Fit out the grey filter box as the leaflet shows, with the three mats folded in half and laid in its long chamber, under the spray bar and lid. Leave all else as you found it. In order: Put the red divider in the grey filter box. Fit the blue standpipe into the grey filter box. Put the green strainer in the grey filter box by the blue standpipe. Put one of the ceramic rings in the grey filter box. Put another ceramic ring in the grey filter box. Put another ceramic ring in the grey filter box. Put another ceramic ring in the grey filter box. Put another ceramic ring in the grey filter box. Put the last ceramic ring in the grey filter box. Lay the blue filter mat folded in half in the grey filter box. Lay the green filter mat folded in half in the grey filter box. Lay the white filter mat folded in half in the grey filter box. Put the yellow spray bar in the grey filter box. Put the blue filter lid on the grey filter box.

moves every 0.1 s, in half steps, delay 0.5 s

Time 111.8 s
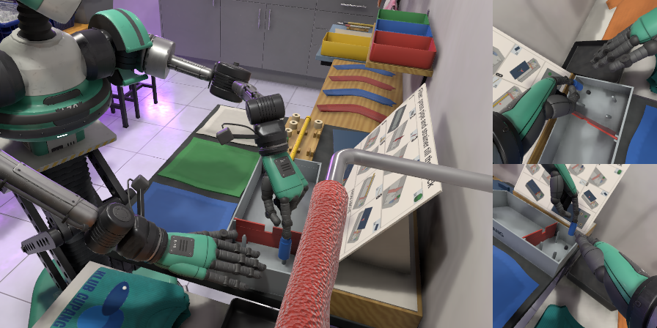C534 R488644374523591534597480490028t556603575i526641601m503652603r484645598l460623585e384561369 L520635400490599505443490582000t533422595i529390621m505459564r490462559l478463555e494604499

R506490503535510495500 L478484502500488500500i500501501
R513492507535512493500t499500500 L474488501500488500500
R517494512535512491500t498501500 L470490501500488500500
R517496514533512491500t499500500 L468492503500488500500
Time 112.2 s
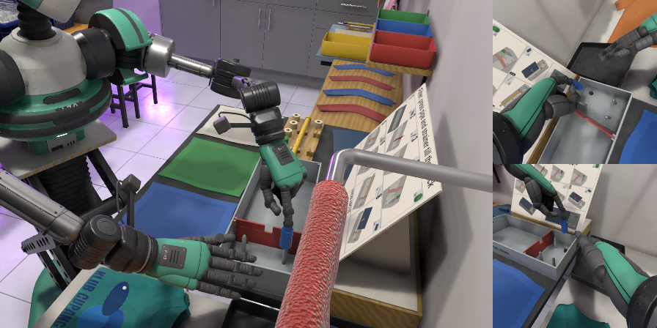C534 R486639371522582552597486481028t556604574i526641601m504653602r483645598l460623585e382562367 L518630401490599504438490577000t533422595i529389621m505459564r490462559l478463555e494602498

R517496512533512491500 L468494503502488500500
R517496512533512491500 L468494503502488500500i501499500
R517496512535512491500t500501500 L468492501500488500500
R517496514535514491500 L468494501500488500500i501499499
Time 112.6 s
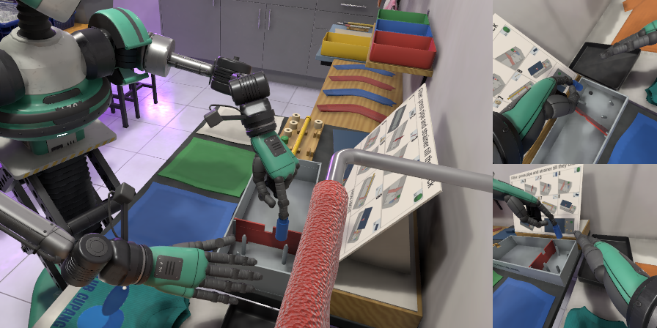C534 R487636371528567569595490471029t557603574i526641601m504653602r483645598l460623585e380568364 L514626401490599503431490572000t533422595i528390622m505459564r490462559l478463555e494601498

R517494514535514491500 L468494501500488500500i500498499
R517496516533512491500t496502500 L466492503500490500500i500499499
R517496514533512491500t494502500 L466492503500490500500i499500500
R519496514533512491500t499500500 L468492503500488500500i500501500
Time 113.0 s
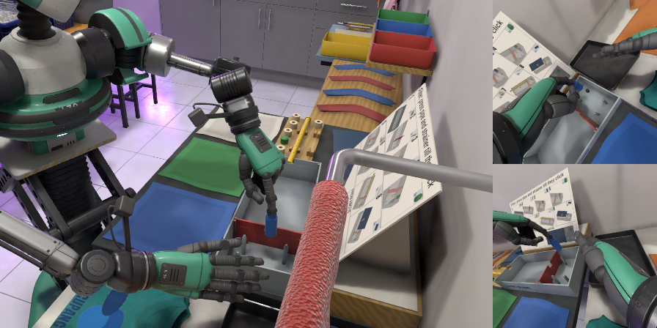C534 R491634374539544581591493460029t556603574i526641601m504653602r482645598l460623585e379578361 L507624402490599503424490565000t533422595i529390622m505459564r490462559l478463555e494601497

R515496512529512493500 L472494501500490500500i500501500
R511496511523508494500t503499500 L480496502500492502500i500501500
R505498507515506495500 L486498501
L494498501502498500500
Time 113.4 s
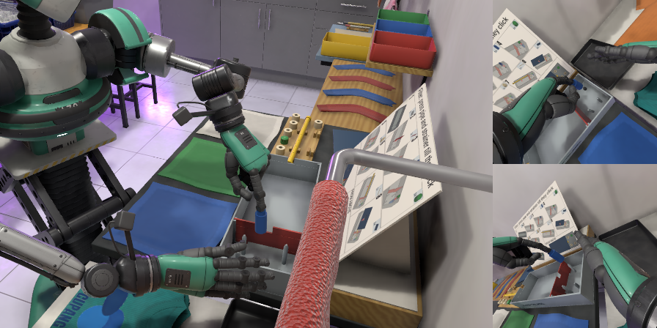C534 R495632376547524585588497452028t556604574i526641601m504653602r482645598l460623585e379584361 L501623402490599502420491559000t533422595i529389621m505459564r490462559l478463555e494601496

hold
hold
L500500500
hold
